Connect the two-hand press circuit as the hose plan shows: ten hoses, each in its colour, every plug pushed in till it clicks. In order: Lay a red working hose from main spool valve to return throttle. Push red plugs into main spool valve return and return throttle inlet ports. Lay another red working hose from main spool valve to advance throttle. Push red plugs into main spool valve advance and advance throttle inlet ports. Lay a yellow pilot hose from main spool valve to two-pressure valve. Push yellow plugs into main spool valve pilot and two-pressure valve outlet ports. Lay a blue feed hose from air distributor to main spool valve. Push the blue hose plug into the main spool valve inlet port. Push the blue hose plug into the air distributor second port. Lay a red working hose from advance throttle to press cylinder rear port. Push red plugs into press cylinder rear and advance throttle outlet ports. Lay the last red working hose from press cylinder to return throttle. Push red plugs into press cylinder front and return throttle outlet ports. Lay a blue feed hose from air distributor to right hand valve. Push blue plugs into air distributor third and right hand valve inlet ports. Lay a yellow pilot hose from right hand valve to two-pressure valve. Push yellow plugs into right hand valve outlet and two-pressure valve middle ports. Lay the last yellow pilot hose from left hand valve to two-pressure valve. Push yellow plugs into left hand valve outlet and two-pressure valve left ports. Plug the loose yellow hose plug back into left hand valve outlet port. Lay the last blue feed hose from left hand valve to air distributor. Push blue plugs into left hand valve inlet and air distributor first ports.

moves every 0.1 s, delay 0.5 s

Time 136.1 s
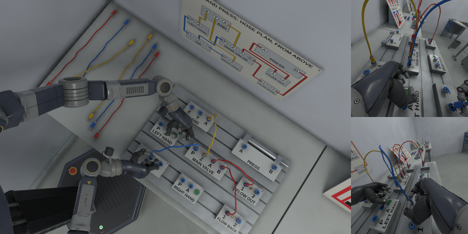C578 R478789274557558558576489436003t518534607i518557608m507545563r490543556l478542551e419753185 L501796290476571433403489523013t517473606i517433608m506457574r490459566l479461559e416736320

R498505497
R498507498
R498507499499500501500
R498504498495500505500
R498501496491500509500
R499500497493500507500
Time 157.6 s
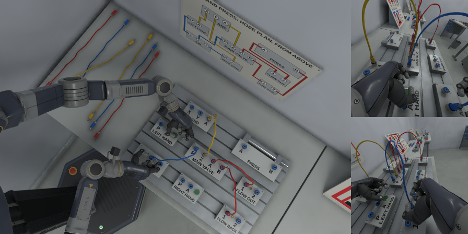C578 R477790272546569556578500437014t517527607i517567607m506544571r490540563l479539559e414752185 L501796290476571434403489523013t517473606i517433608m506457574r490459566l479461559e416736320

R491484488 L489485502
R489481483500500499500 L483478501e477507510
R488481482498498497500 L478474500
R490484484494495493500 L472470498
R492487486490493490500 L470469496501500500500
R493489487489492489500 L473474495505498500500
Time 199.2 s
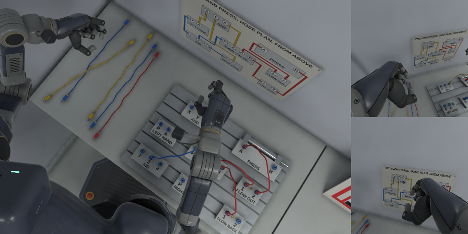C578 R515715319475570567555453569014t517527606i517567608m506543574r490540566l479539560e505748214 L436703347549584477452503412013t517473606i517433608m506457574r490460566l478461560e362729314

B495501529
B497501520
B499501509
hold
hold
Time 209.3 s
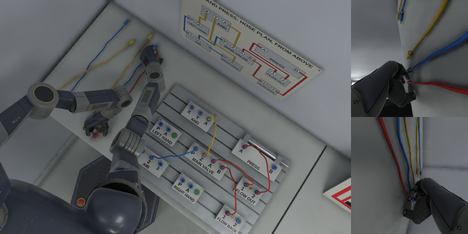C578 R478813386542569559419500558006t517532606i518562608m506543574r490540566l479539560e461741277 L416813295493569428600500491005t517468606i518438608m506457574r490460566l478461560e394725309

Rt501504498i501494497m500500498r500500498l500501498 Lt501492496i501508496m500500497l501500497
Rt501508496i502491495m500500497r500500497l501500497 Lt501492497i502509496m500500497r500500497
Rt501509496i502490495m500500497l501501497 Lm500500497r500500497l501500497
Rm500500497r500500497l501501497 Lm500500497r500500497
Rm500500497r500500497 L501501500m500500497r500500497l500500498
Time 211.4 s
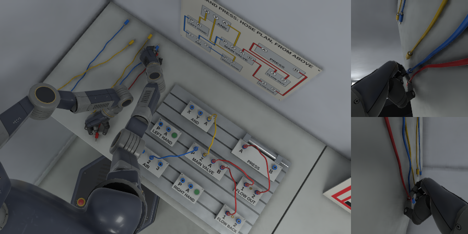C578 R478813385542569559419500558002t518535606i518559608m506545563r490543556l478542551e460743275 L418812296494569428600500491002t518465606i518441608m506455562r490458556l478458551e395725309

R500482487501510515500t500507496 L501479495508504496500t500495498i501506496
R500482486501510515500t500507497 L500483495512505494500t500494498i501507496
R500481485502510515500t500506497i501493496 L499484495513506493500t500497499i501504497
R500481485502510515500t500504498i500495497 L500485497513506492500i501505497e491482511
R500482486501510515500 L501486499513506492500m500500501e496482509
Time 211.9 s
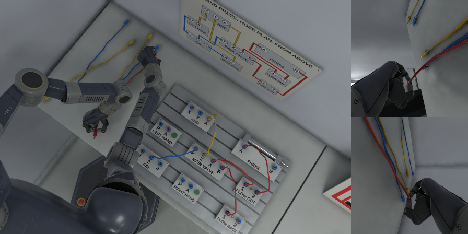C578 R476801379537574556424489564002t518535606i519558608m506545563r490543556l478542551e454747265 L419797296494572431599499490002t518466606i518442608m506455562r490457555l478458551e387716319

R500482486501510515500r500500501 L501486502513506493500r500500501
R500481486501509515500m500500501 L502487503513506493500i501504498
R499481487501509516500 L502488504513506493500
R499480487501510516500 L502489505513507493500l500501501e497493503
R499480487502510515500 L502490505513507493500e481526494
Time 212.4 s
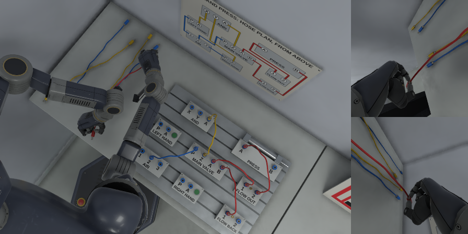C578 R476791371525582552444468577002t518534606i518558608m506545563r490543556l478542551e453750254 L419789295498587451597489477002t518466606i518442608m506455562r490457555l478458551e381707326

R499480487502510515500 L502490507513506493500e474542487
R498480488501510515500 L501491508514505493500t500495498i501506497e479534487
R498480489501510515500 L502492508514505493500t500494498l501499499e486524489
R498480489501509515500 L502492508514506492500t500493497i501507496e488518491
R499480488501509516500 L502493508514506492500t500494498i501506497m500500499r500500499e489513493
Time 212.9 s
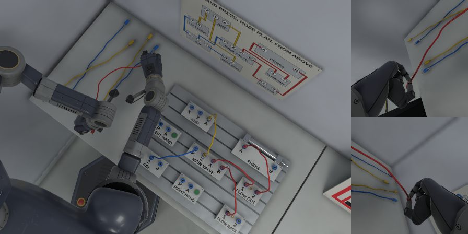C578 R475780364509585551471453583002t518534606i518558608m506545564r490543556l478542551e454753245 L421783299506596474591484462002t518466606i519442608m506455563r490457557l478459551e376706327

R498481488501510516500e508501486 L502494507514506493500t500493497i501507496e491511493
R497481489501510515500i501495497e512501486 L502494507514506493500t500496498i501505497e492509494
R497480489501510515500 L501495507514506493500e491508495
R499479489501510516500 L501496507514506493500m500500501e490508495
R498479489502510516500t500505498i501494497m500500499e531498488 L501496506514506493500l500501501e489507494
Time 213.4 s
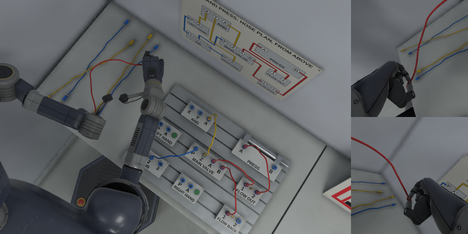C578 R474769358493585553502447585002t518534606i518558608m506545564r490543556l478542551e458754236 L423779305519598498584483448002t517466606i518442608m506455563r490457556l478458551e367719321

R498481489502510516500t500506497i501493496r500500499e521497490 L502496506514506492500e488507494
R498482489501510516500i501494497e512498493 L501497506513506492500e487507494
R496483490501509516500t500504498i501495497 L500497506514506493500e486508493
R497484491501510516500 L500497505514506493500e486508492
R498486492501510515500m500500501 L501498505514506492500e484508491
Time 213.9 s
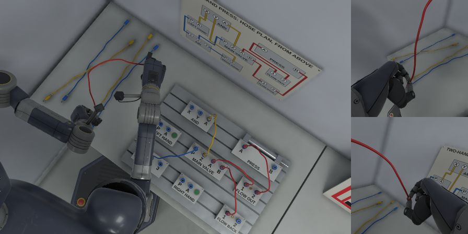C578 R473758353480579557533450580002t518534606i518558608m506545563r490543556l478542551e472754228 L424776311533592521574488434002t517466606i518442608m506455563r490457556l478458551e362724318

R498487492501510515500 L501498505514506492500e482508490
R498487493501510516500r500500501l500500501 L500498505513506492500e481508488
R498488493501509515500 L500498504513506493500e480508487
R498490494501508513500 L500498504512505494500e483508487
R498491494501506510500 L501498503509504495500e486506489
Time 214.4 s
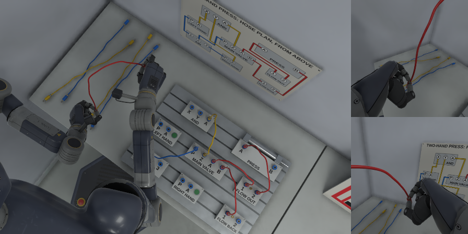C578 R471749349469570564560462570003t517534606i518558608m506545563r490543556l478542551e476753224 L426774315549578538565496424002t517466606i518442608m506455563r490457556l478459551e355728313

R499495496501503506500 L501499501505502497500
L500499500
hold
Lt501495498i501504498r500500501
B500500499
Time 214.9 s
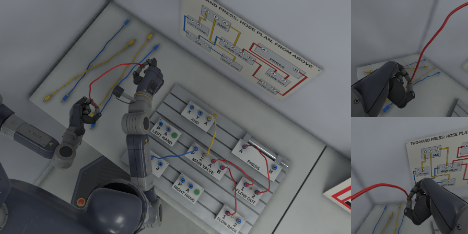C578 R470742346463560571579479558003t517534606i518558608m506545564r490543557l478542552e476753224 L427772318562562548557507418002t517466606i518442608m506455563r490457556l478459551e345732307

R499499499 B496498491
B489494476
B482491460
B476488447
B472486439
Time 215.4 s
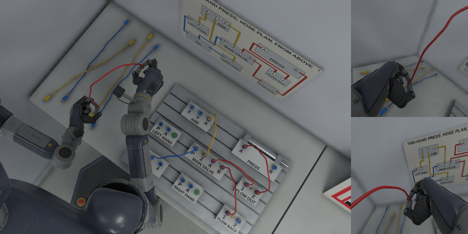C578 R470742345463559571579481558003t517534606i518558608m506545564r490543557l478542552e477753223 L427772318563561549556507418002t517466606i519442608m506455563r490457557l478459551e345733307

B470486435
B471487436
B474488442
B478490452
B485493466
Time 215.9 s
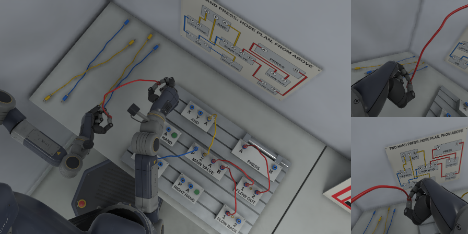C578 R491742323475559577588481544003t517534606i518558608m506545564r490543557l478542552e478753201 L444772303570561538542507410002t518466606i519442608m506455563r490457557l478459552e361733305

B493496482
hold
hold
hold
hold
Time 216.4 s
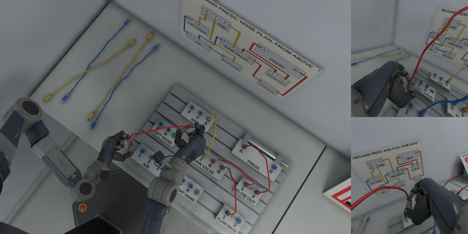C578 R511742290490559580595481526003t517534606i518558608m506545564r490543557l478542552e473753175 L461772280576561523523508403002t518466606i519442608m506455563r490457557l478459552e380733299

hold
hold
hold
hold
hold
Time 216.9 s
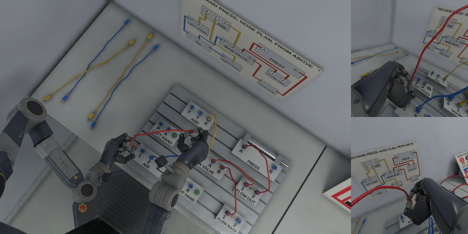C578 R512742290491559580595481525003t517534606i518558608m506545564r490543557l478542552e473753174 L462772280576561522523507403002t518466606i519442608m506455563r490457557l478459552e381732299

hold
hold
R500498499 L499497499
R502494501499501502500 L498488504499500500500e487499500
R504489504497502505500 L496478511e474500498
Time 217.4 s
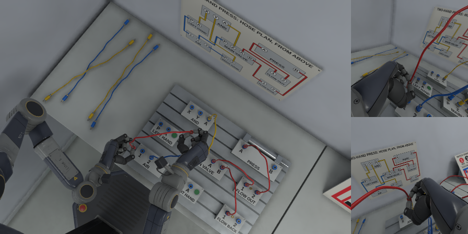C578 R512742290491559580595481525003t517534606i518558608m506545564r490543557l478542552e473753174 L462772280576561522523507403002t518466606i519442608m506455563r490457557l478459552e381733299

R505485507496503507500 L494469516498501501500e466500496
R506483508495503509500 L494462519e462501492
R507480507495503509500 L493457522499501500500e468497493
R506478504496502507500 L493455522498501500500
R502480495498501504500 L494455522498501500500
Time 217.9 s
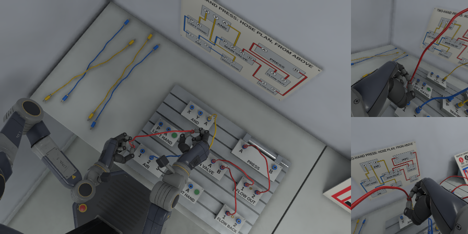C578 R514740290490560579596485524003t517534606i518558608m506545564r490543557l478542552e469754180 L461767282576561522523506403002t518466606i519442608m506455563r490457557l478459552e376732299

R496485486 L495456523498501500500
R490494480500501500500 L495458525498501501500e490487508
R487503479 L494462528e490485509
R488508481 L495475532e484485504
R490510484 L497490534i500504499e480487500
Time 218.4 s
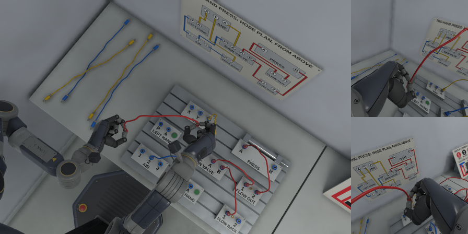C578 R516729293485564575598500520003t517534606i518558608m506545564r490543557l478542552e455750209 L457744295576563517520502402002t518466606i519442608m506455563r490457557l478459552e360729298

R494511488 L498505530
R496512493 L499515522t501495497
R497511496 L499517512500500500500r499500499
R499509497 L499514503
R500505498 L500508499t501496498
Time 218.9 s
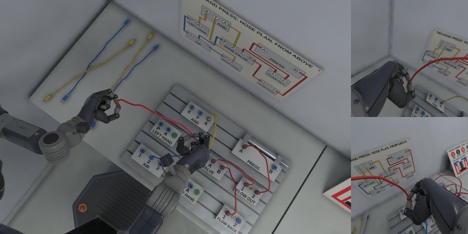C578 R510731283486564575598500519003t517534606i518558608m506545564r490543557l478542552e461754192 L455728312575564515519501402002t518466606i519442608m506455563r490457557l478459552e352722300

hold
L500500499
hold
R500499499 L500499498
R500496501 L502495491
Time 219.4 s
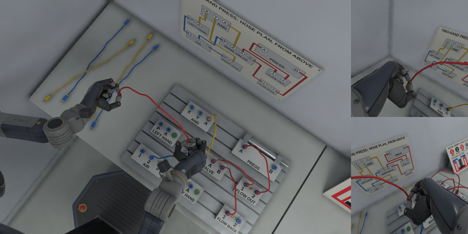C578 R509736281485564575598500519003t517534606i518558608m506545564r490543557l478542552e469754181 L455736318575564515519501402002t518466606i518442609m506455563r489457556l478459552e347722297

R501492504 L505488484e514502508
R502489507 L509478486e524499515
R502487509 L512469493e531495519
R502484510 L514461503e533489522
R501481511 L515458510t500495498i501505497e531482523
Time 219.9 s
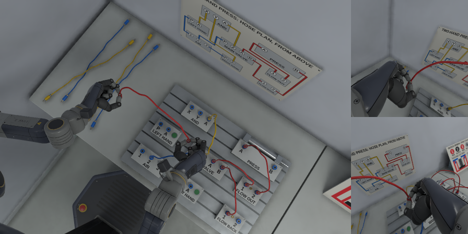C578 R509735282485564575598500519003t517534606i518558608m506545564r490543557l478542552e467754182 L455735317575564515519500402002t518466606i518442609m506455563r489457556l478459552e348723297

R499478512e479486543 L513463512i501506496e523481519
R496477513e482484541 L510472511500502500500t500493497i501507496e511484512
R490477511e486485533 L505483508500509499500t500492496l500499499e491492502
R485476508 L501491504501515498500t501491495i502508495m500500499e475498493
R479479505 L499495503501517498500t501490495i502509495
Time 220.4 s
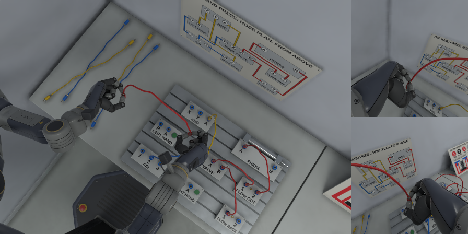C578 R510728288485564575598500519003t517534606i518558608m506545564r490543557l478542552e456752202 L462717316575564515519500402002t518466606i518442609m506455563r489457556l478459552e364718308

R476482501 L500496503501518499500
R474486498500498500500 L501496502501518499500
R474490496500496500500 L501496502501518498500e477497491
R473492495499496500500 L502497502501518498500e480493494
R472493493499496500500 L502497502501518499500
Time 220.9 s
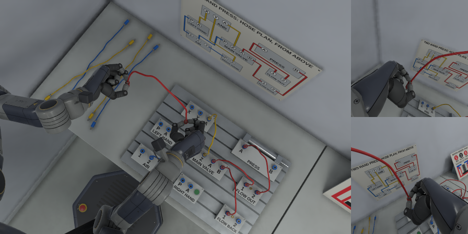C578 R504715294485565575598500519003t517534606i518558608m506545564r490543557l478542552e448744218 L465709320577563501500500400002t518466606i519442608m506455563r489457556l478458551e358714308

R472494492499495500500 L501497503501519499500
R472494492499495500500 L501496503501519498500
R472494493499495501500 L502496502501518498500t501491496i501508495
R473494493499495501500 L503496501502518499500t501492496i501507496
R474494493499495500500 L503497501502518499500t500495497i500505497
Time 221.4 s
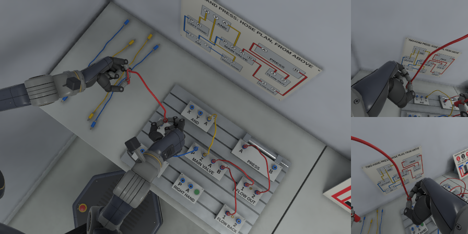C578 R489710292482565573597500525003t517534606i518558608m506545564r490543557l478542552e443743217 L465707321574562475466502406002t518466606i519442608m506455562r489457556l478458551e348711305

R475494493499495500500 L502497501501518499500t500496498i501504498
R477494493499495500500 L503497500501519498500m500500501
R478495494499495500500 L503497500501519498500l501500501
R480496494499495500500 L503497501501518499500e520495511
R483496495498495500500 L503497501501518499500
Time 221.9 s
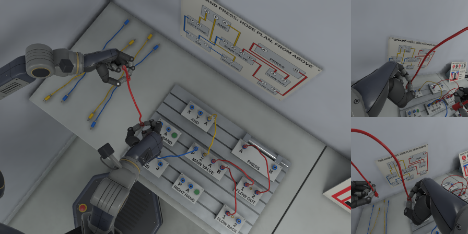C578 R473707289475567570594501533003t517534606i518558608m506545564r490543557l478542552e439742215 L466705323563561452436506424002t518466607i518442608m506455562r489457556l478458551e348709306

R485496495499496500500 L502496500501515499500
R487497496 L502497499501512499500
R492498496500499500500 L501498499501507500500
hold
hold
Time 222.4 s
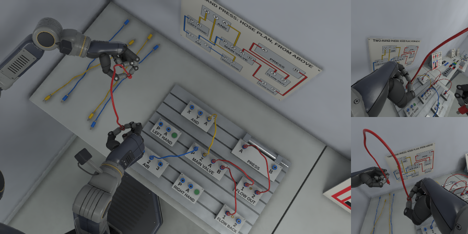C578 R461704286469568566591501542003t517534606i518558608m506545564r490543557l478542552e435741214 L466704323544560433413509451002t518466606i519442608m506455563r489457556l478458551e359709311

hold
hold
hold
R501500498 L502500498
R502500497 L502500497
hold
